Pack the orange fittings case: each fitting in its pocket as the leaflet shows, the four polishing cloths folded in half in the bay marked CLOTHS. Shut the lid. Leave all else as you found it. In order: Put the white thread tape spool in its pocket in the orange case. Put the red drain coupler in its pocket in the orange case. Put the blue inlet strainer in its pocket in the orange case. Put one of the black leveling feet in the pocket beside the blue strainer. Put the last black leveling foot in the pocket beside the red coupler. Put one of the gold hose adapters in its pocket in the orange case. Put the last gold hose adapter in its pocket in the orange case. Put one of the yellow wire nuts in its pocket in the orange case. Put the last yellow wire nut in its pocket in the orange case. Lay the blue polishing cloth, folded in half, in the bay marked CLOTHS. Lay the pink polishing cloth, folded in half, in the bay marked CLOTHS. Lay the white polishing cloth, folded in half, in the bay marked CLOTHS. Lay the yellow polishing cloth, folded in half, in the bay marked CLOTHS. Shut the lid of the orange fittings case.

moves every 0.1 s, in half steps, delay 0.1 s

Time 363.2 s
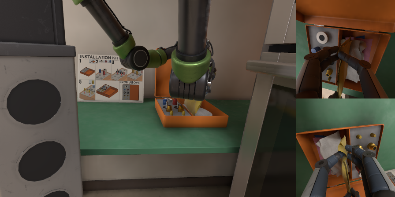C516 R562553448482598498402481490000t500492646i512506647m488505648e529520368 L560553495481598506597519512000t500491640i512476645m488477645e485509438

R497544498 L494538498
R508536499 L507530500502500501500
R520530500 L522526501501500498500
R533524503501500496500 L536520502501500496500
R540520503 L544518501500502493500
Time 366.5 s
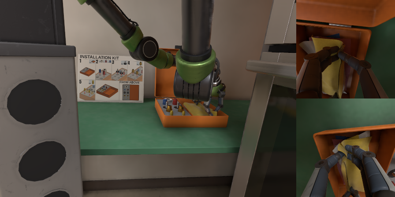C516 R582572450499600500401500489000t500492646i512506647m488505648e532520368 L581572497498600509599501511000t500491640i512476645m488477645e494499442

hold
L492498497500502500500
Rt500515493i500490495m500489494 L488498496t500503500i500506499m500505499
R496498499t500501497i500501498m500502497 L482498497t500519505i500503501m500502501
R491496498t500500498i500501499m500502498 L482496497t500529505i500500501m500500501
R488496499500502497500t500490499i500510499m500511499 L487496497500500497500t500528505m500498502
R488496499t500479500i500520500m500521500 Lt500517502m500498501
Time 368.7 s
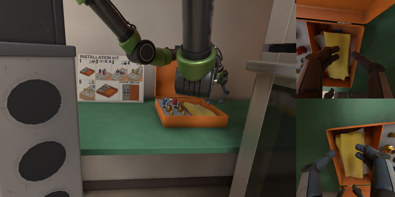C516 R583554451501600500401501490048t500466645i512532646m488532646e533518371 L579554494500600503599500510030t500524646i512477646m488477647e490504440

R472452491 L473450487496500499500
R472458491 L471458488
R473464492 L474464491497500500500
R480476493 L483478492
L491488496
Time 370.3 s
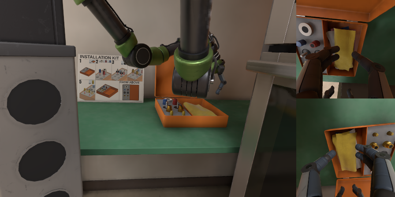C516 R577544449501600500401501490048t500466645i512532646m488532646e531518371 L574544491500600500599500510030t500524646i512477646m488477647e487506439

R498462499e502462504 L498462499e503460502
R500446497e502450504 L498446496e503448502
R500434497e504442505 L498432496e505440504
R500432497e504440505 L498432496e505438504
R498438499e504440505 L498438499e505438504
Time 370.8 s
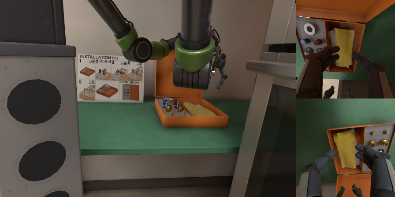C516 R577535449501600500401501490048t500466645i512532646m488532646e531509371 L573535491500600500599500510030t500524646i512477646m488477647e487497439

R498440499e502442504 L498442499e504440505
R498444499e502444504 L498444499e502442504
R498446499e503444502 L498444499e503442502
R498446496e502444501 L498446496e503442502
R498446496e502444501 L498446496e503442502
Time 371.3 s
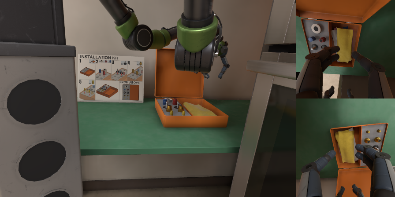C516 R577522449501600500401501490048t500466645i512532646m488532646e531497371 L574522491500600500599500510030t500524646i512477646m488477647e488485439

R500444497e503444502 L498446496e503442502
R498448499e503444502 L498448499e502442504
R498458499e502446501 L498458499e500444503
R498474499e500462500 L498472499e500460503
hold
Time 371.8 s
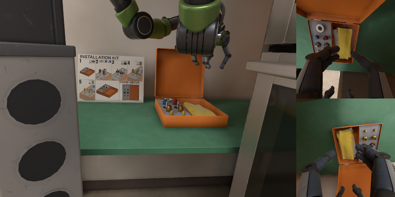C516 R577512449501600500400501490048t500466645i512532646m488532646e531486371 L573512491500600500599500510030t500524646i512477646m488477647e487475439

hold
hold
B498501500
B490507500
B477517500
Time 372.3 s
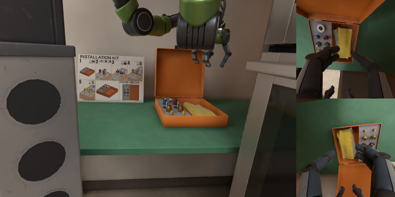C516 R576512449500600500400500490048t500466645i512532646m488532646e529486370 L573512491500600500599500510030t500524646i512477646m488477647e486474439

B465525500
B460529500
B462527500
B472521500
B486510500
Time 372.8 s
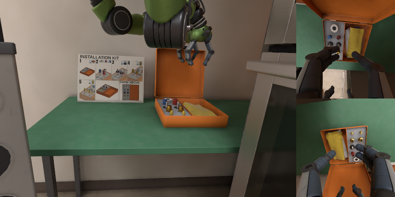C516 R551510444502600500401502490048t500466645i512532646m488532646e508486366 L548510486501600500599499510030t500524646i512477646m488477647e464474435

hold
hold
hold
hold
hold
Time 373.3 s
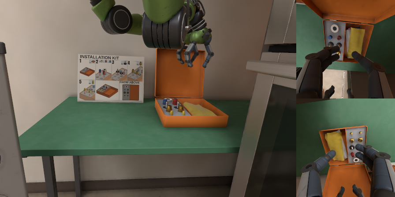C516 R556512445500600500400500490048t500467645i512532646m488532646e508486367 L552512487499600500600501510030t500524646i512477646m488477647e464474435

hold
hold
hold
hold
hold
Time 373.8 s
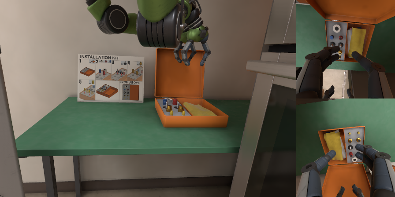C516 R553511445501600500401501490048t500467645i512532646m488532646e507486367 L550511487500600500599500510030t500524646i512477646m488477647e464474435

hold
hold
R495502484t500492500i500508500m500508500 L493488500503506500500t500508500i500493501m500492500
R497508470t500484500i500516500m500516500 L493480502506514499500t500510500i500490501m500490500
R498516456t500486500 L495474506508520499500i500491500
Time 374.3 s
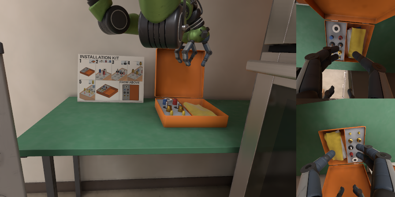C516 R553512443501600500401501490062t500459645i512539647m488539647e507487365 L549510487500600502600500507041t500530646i512472647m488472647e464474435

R499520449 L495470506508524499500
R498522443 L494468508511526498500
R496522439 L493466510511528498500
R493522434 L492464511511530498500
R492524431 L489462514511532498500
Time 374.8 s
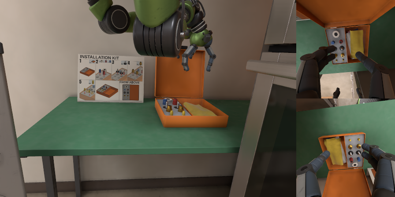C516 R553517432501600501401501490079t500451645i512547646m488548646e504492355 L549504490502600509599499488050t500534646i512467647m488467647e463473436

R491526426 L489462517513536500500
R491528423 L491462518514538498500
R489528422 L491462521516538499500
R489528419 L490462523516538499500
R486526416 L491464526516540499500
